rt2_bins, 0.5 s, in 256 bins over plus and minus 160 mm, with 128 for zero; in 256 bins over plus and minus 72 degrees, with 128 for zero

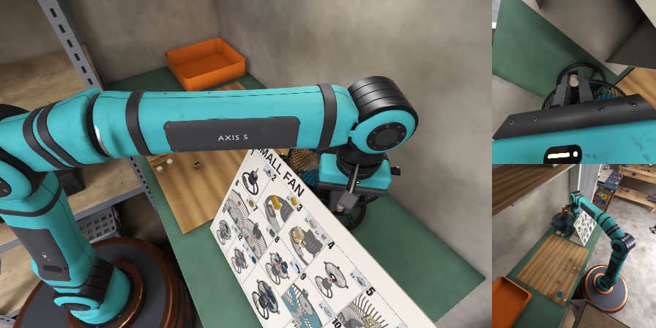R 680 -357 175, 0 -1 -100, -74 68 0, 17. Base. Camera 385 -523 637, 31 59 -74, 86 -51 -5

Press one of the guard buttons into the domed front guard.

0 128 128 128 128 129 128 255 128 128 128
